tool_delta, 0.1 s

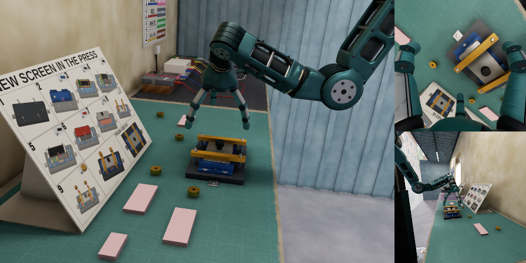R 66 301 867, 0 98 20, 7 20 -98, 148, tips 0 -85 152, 76 44 151, -75 43 151. Base. Camera 408, 2 37 93, 100 -5 0

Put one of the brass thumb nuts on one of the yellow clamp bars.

R461533500495494467490t500506501i490494502m510494501 B500500500
